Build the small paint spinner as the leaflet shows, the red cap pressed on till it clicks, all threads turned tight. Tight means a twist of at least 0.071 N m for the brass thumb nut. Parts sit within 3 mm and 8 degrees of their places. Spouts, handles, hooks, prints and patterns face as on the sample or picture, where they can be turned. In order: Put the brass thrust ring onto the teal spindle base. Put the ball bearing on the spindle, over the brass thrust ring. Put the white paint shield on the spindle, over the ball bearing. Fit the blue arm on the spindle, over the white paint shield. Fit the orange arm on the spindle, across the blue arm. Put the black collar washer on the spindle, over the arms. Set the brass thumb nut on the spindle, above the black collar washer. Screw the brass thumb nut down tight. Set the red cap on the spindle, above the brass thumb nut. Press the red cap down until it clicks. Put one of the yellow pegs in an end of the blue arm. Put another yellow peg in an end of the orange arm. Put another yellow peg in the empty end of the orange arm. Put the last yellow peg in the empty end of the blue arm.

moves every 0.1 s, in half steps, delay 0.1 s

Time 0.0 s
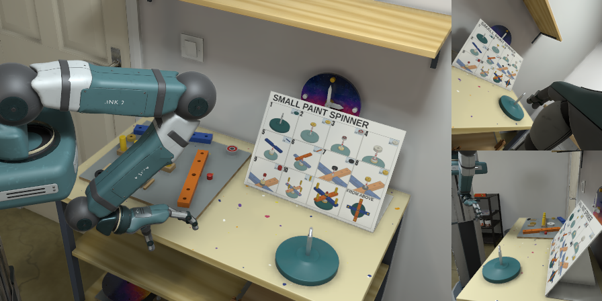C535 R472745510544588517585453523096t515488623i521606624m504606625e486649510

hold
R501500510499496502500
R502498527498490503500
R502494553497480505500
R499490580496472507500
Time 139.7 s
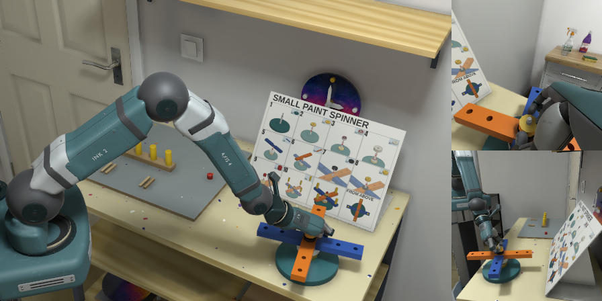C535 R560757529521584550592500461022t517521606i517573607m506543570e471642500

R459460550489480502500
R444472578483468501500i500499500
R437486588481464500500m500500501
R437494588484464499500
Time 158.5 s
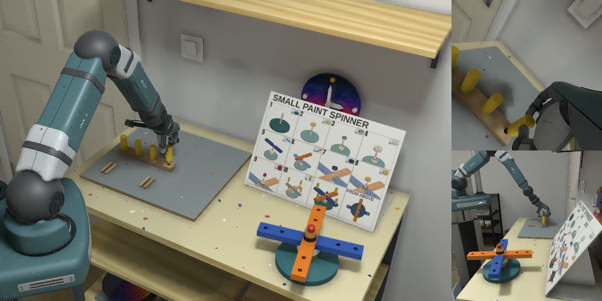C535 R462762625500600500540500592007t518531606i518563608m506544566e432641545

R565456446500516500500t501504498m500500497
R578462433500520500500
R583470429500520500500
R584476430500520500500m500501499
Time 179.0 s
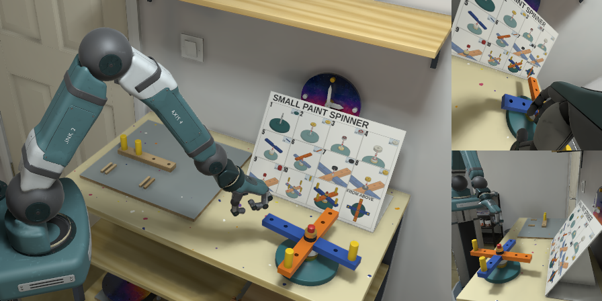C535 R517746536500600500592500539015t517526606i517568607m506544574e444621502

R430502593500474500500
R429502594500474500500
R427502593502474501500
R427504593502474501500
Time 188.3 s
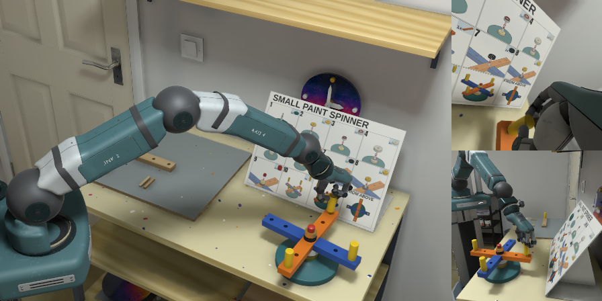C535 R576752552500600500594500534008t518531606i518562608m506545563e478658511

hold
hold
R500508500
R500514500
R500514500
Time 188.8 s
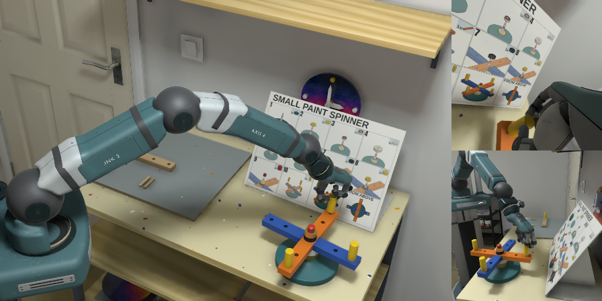C535 R576753552500600500594500534008t518531606i518562608m506545563e478659511

R500508500
hold
hold
R500500500
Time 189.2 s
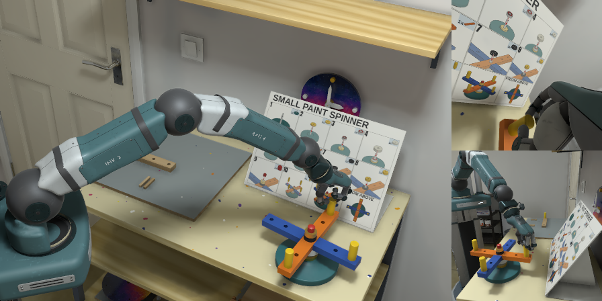C535 R576755552500600500594500534008t518531606i518562608m506545563e478659511

hold
Rt500503499i501495498
Rt500501499i500498499
Rt500499500i500501500
Rt500496501i500503500
Rt500494501i500505500
hold
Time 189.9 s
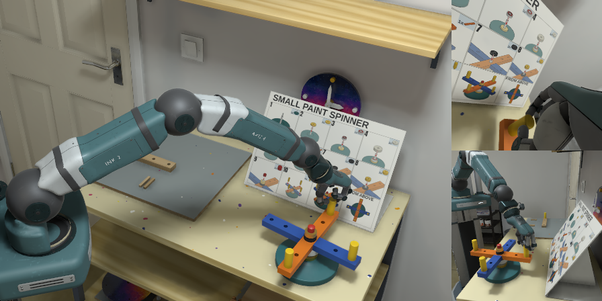C535 R576755552500600500594500534011t518528607i518565608m506545563e478659512

Rt499498500i499503500m500499504
Rt499500499m500499506
R500496500m500500506
R498478499m500500506
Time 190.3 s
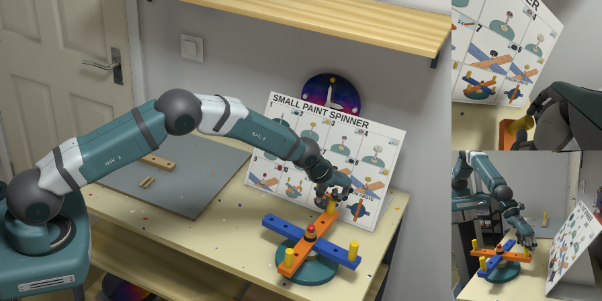C535 R576755552500600500594500534016t517525607i517568608m506544567e478659511

R491460504500498500500m500500505
R461458525500494500500m500500504
R426470546500488500500
R407482557500486500500
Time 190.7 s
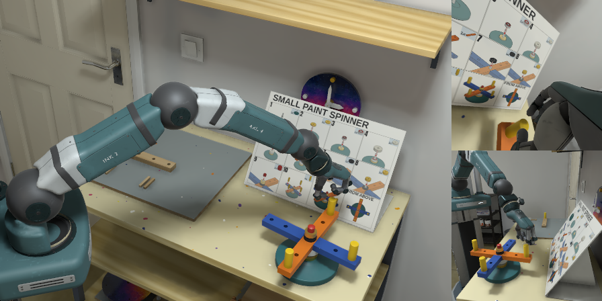C535 R571748555500600500593500537016t517525606i517568608m506544573e473651513

R402490561500484500500m500500501
R402494561499484502500
R402496561499484502500
R401498563500484500500
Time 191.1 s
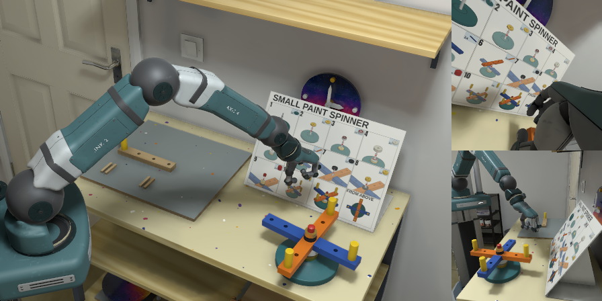C535 R551746567500600500588500548016t517525606i517568608m506544574e463641517

R401498563500482500500
R401500563499482502500
R401500563499482502500
R400502565499480502500
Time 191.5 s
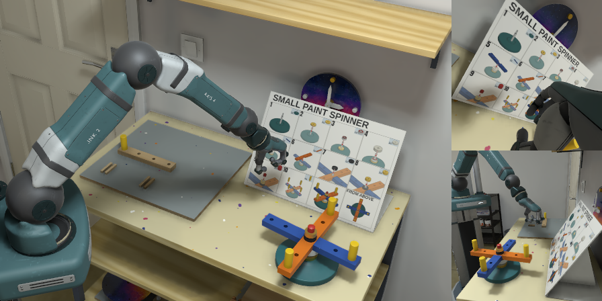C535 R531746580500600500581500559016t517525606i517568608m506544574e454635521

R400502565500480500500
R398504564500480500500
R398504564500480500500
R398506564499478502500
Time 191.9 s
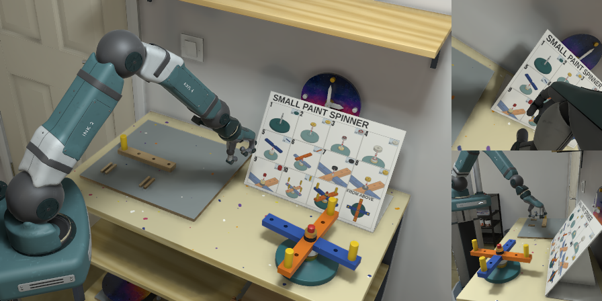C535 R511746592500600500571500570016t517525606i517568608m506544574e446632526

R401506563500478500500
R401506563500478500500
R398506564502478501500
R398508564501478503500
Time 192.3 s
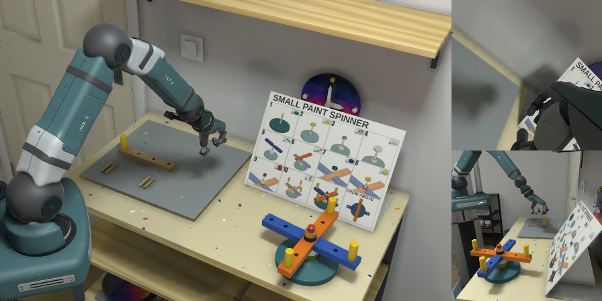C535 R490747605500600500559500581016t517525606i517568608m506544574e438631531

R399508562499478502500
R399510562500478500500
R398510561502478501500
R397512562502478501500
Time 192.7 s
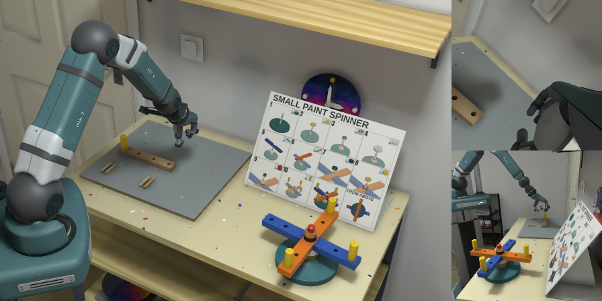C535 R470749618500600500545500589016t517525606i517568608m506544574e431633537

R399512562500478500500
R399516562500478500500
R399518562502480501500
R400520560502480501500
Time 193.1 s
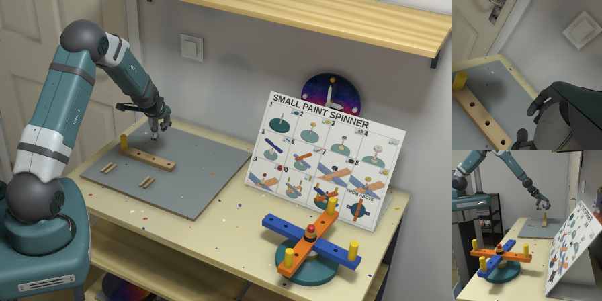C535 R450752630500600499531500595016t517525606i517568608m506544574e424637544

R402522558500480500500
R403530557500482500500
R409536554502484501500
R429540541502488501500
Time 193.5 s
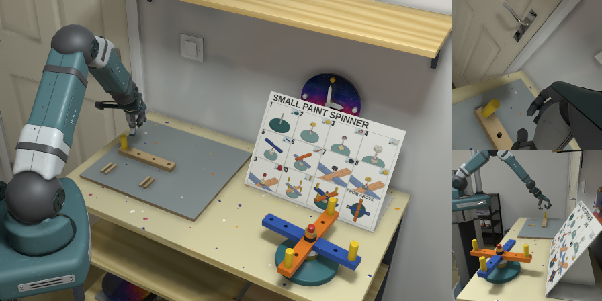C535 R430758642500600499517501598016t517525606i517568608m506544574e417645553

R456536524502492501500
R479522511
hold
R498500499500500500500
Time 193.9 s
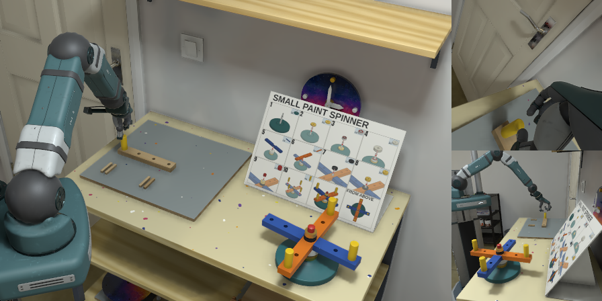C535 R422764647500600500513500599016t517525606i517568608m506544574e414649556

R500500500
hold
R500502500
R501512498
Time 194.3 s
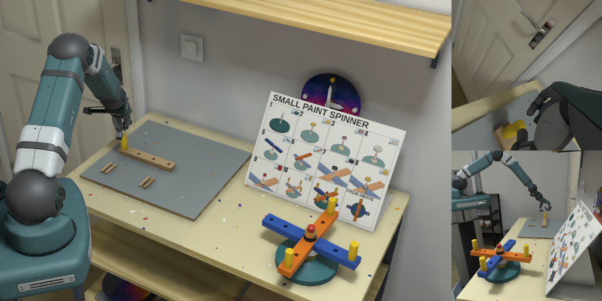C535 R422764647500600500513500599016t517525606i517568608m506544574e414649556

R501522498
R500528500
R500526500
R501516498
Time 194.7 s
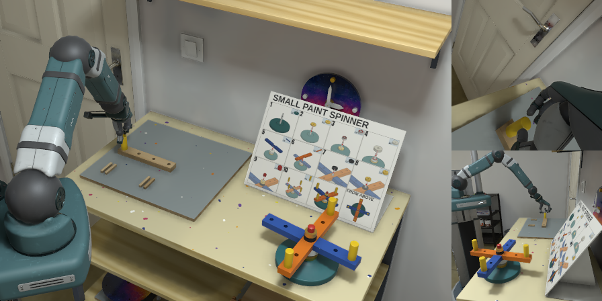C535 R422770647500600500513500599016t517525606i517568608m506544574e415653558

hold
R500500500
hold
Rt501505500i501494499
hold
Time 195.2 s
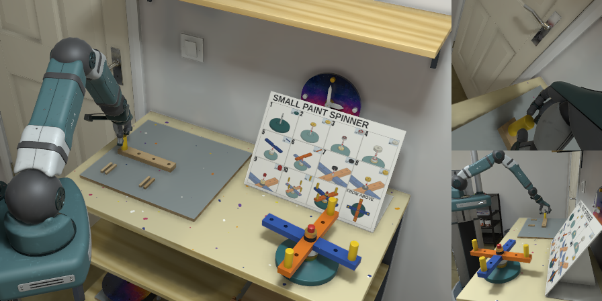C535 R422770647500600500513500599014t517526606i517567608m506544574e415653558

Ri501495500
Rt500502500i500495500
Rt500498500i500499500
Rt499500499i500498498m500500499
Rt500503498i501497497m500500497
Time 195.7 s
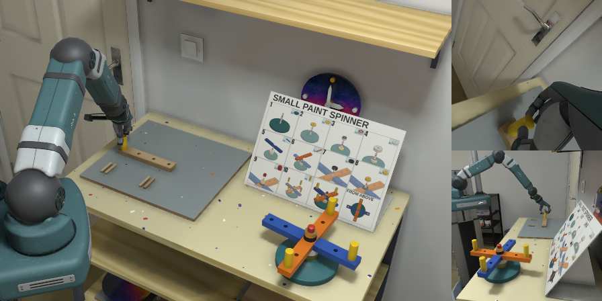C535 R422770647500600500513500599010t518528606i518562608m506544574e415653558

Rt500504498i501496498
Rt501505499i501495499m500500497
Rm500500497
R501498498i501494498m500500497
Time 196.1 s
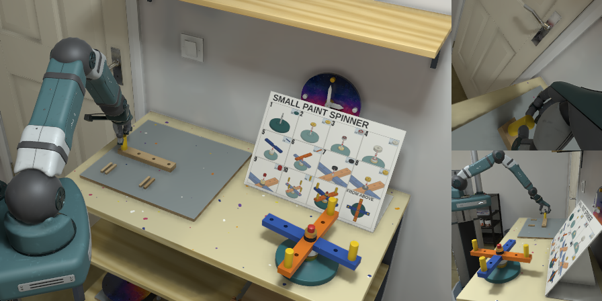C535 R422770647500600500513500599008t518530606i518562607m506544571e415653558

R501484498t500505498m500500497
R501468498m500500497
R511454490500502500500
R524448477500504500500i501493497m500500497
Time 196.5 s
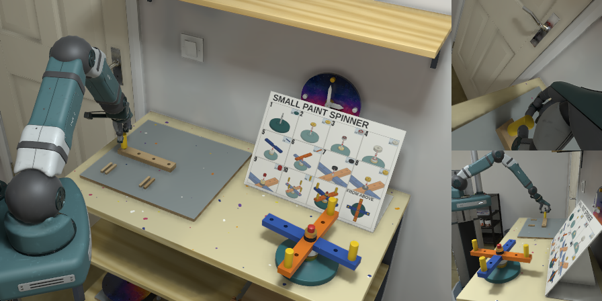C535 R422766647500600500513500599007t518531606i518562608m506544567e415649556

R548448457500510500500
R567452438500514500500
R581460428500518500500m500501498
R586468424500518500500
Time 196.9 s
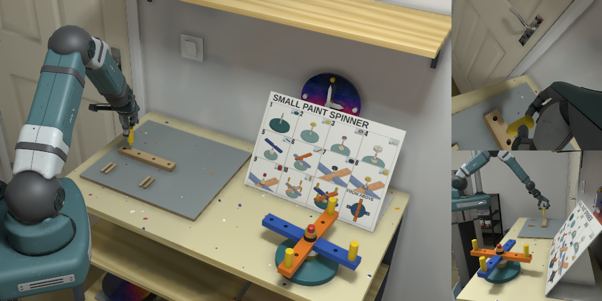C535 R433756637500600500520500598007t518531607i518562608m506544564e419638547

R587476422498520499500
R587480422497520501500
R590480422498522499500
R592482421498522499500
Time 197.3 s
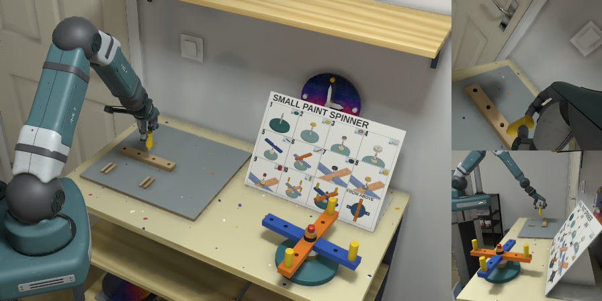C535 R450751621500600500534500594008t518531607i518562608m506545563e425631537

R591486420498522499500
R591488420500524500500
R592490421500524500500
R591490420498524499500
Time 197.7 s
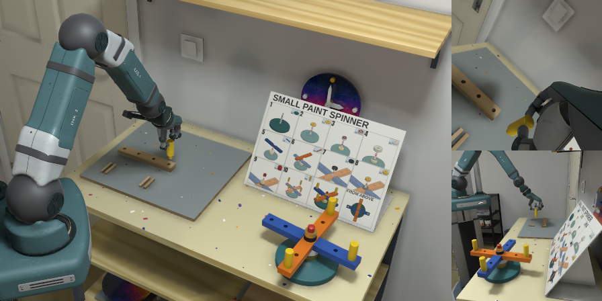C535 R468748605500600501550500587008t518531607i518562608m506545563e431626528

R592490418498524499500
R592492418498524499500
R593494419500526500500
R592496418500526500500
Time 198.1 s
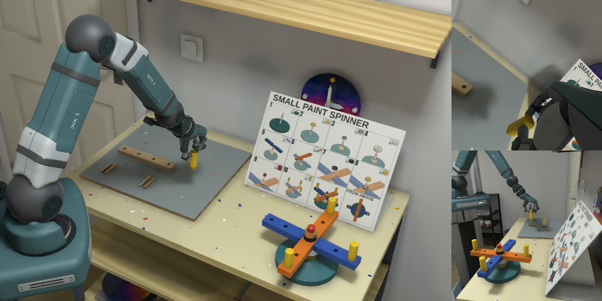C535 R487746589500600500564500577008t518531607i518562608m506545563e437624521

R592496418498526499500
R592496418498524499500
R590498417498524499500
R590500417500524500500
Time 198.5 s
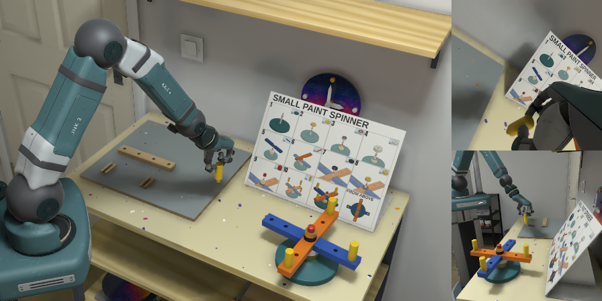C535 R505745573500600500577500564008t518531607i518562608m506545563e443624515

R592502418500524500500
R592504418500524500500
R590508417498524499500
R583512420498522499500
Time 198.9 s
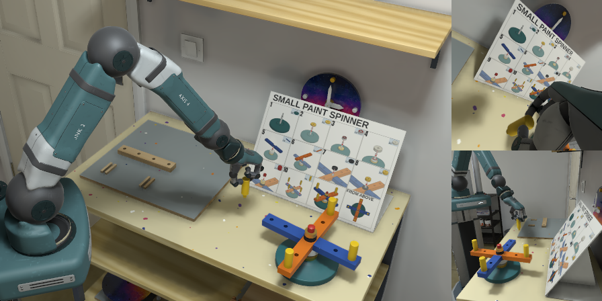C535 R523746557499600500587501549008t518531607i518562608m506545563e451627509

R567516436499516497500
R548518454499512497500
R525512476
hold
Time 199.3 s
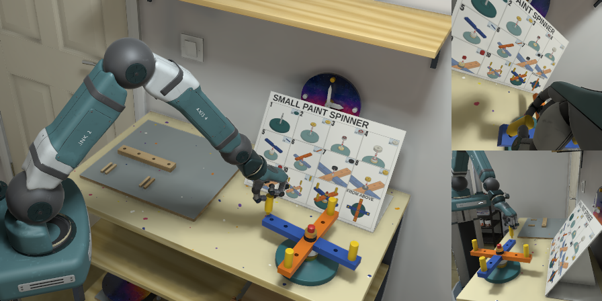C535 R535749545500600500592500540008t518531607i518562608m506545563e457630507

R502500497
hold
hold
hold
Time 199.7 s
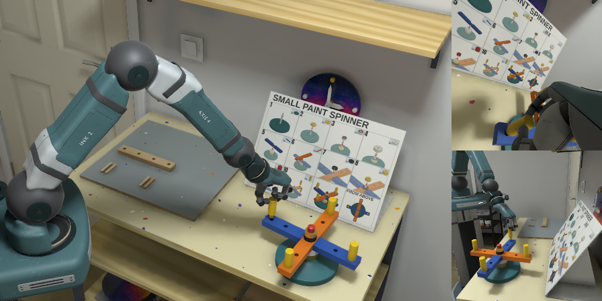C535 R536749545500600500592500539008t518531607i518562608m506545563e457631507

R501504498
R501508498
R501510498
R500508500
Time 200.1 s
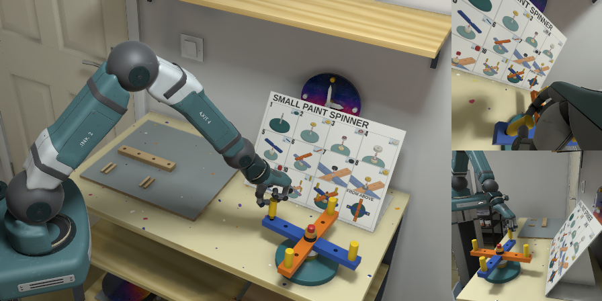C535 R536750545500600500592500539008t518531607i518562608m506545563e458631507

R500508500
R500508500
hold
hold
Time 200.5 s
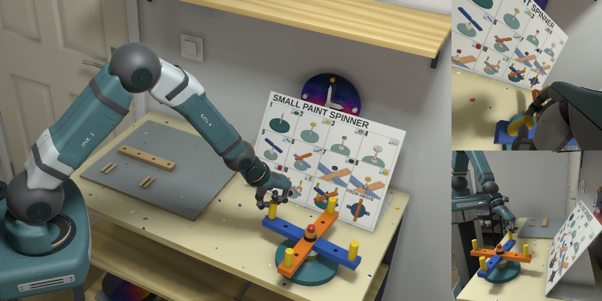C535 R536752545500600500592500539008t518531607i518562608m506545563e459632507

hold
R500506500
R500514500
R500514500
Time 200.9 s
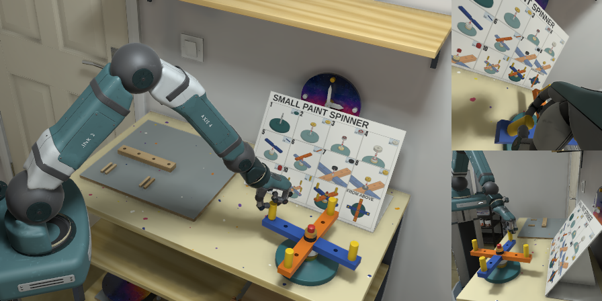C535 R536753545500600500592500539008t518531607i518562608m506545563e459633508

R500510500
hold
hold
hold
R498500499
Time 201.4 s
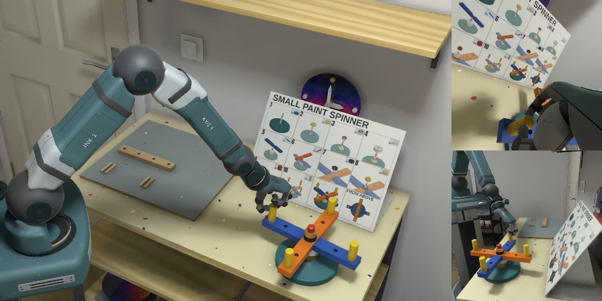C535 R536755545500600500592500539008t518531607i518562608m506545563e460634508

R498500496
R498500496
R498500496500502500500
hold
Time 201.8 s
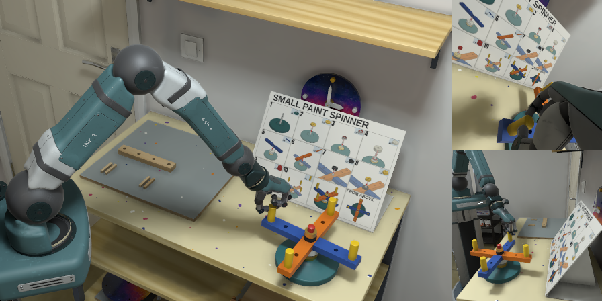C535 R536755544500600500592500539008t518531607i518562608m506545563e460633508

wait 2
Rt500502499i500497499
Rt500500501i500499500
Rt500498500i500502500
Rt500495500i500504500
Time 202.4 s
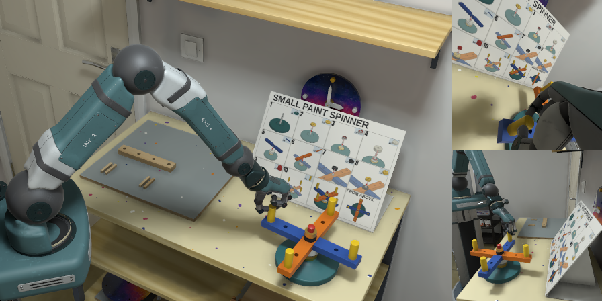C535 R536755544500600500592500539009t518530607i518562608m506545563e460633508

Rt499492500i499509499m500499503
Rm500499507
R498500499500500500500t499497500m500498507
Ri500501500m500500506
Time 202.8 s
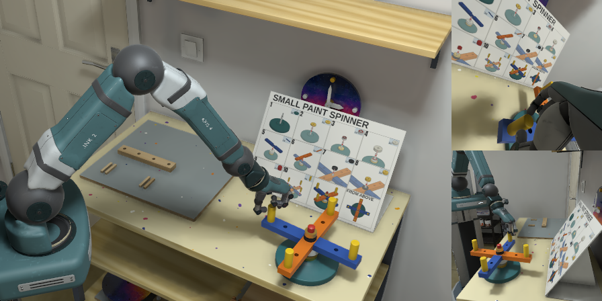C535 R536755544500600500592500539020t517522607i517571607m506544568e460633508

R500488500m500500505
R500470500
R503444495
R507420488500502500500
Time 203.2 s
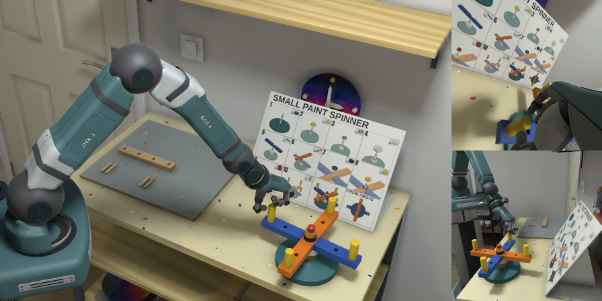C535 R536751544500600500592500539020t517523607i517571608m506543574e457630506

R519408474500506500500
R533414455500512500500
R545424441499514502500
R552432433499516502500
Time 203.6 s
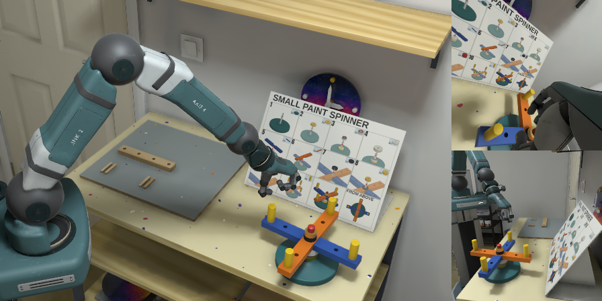C535 R541733537500600500594500533020t517523607i517571608m506543574e450624500

R547444437500514500500
R535458451500510500500
R522474469500506500500
R510490485
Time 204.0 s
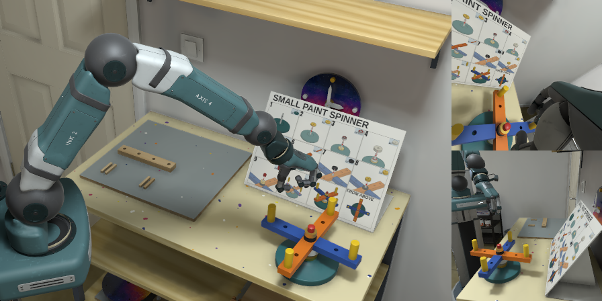C535 R549722526500600500597500525020t517523607i517571608m506543574e450623496

hold
hold
R501500498
hold
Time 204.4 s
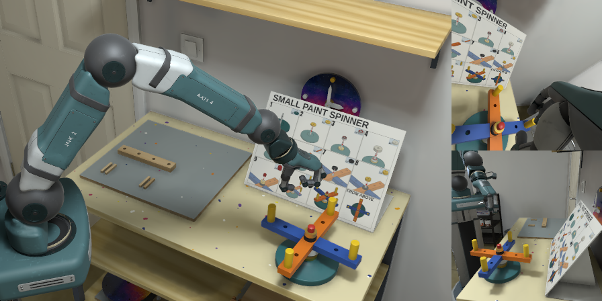C535 R550722525500600500597500524020t517523607i517571608m506543574e450623496

R500500500500500500500
hold
hold
hold
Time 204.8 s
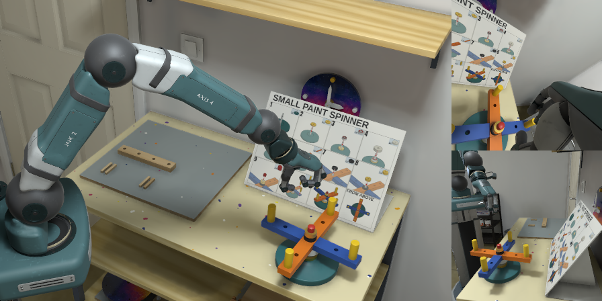C535 R550722525500600500597500524020t517523607i517571608m506543574e450623496

hold
hold
hold
hold
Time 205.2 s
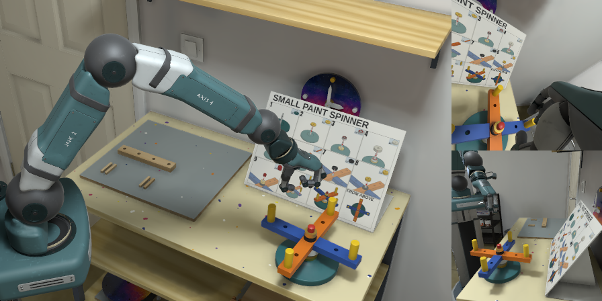C535 R550722525500600500597500524020t517523607i517571608m506543574e450623496

done
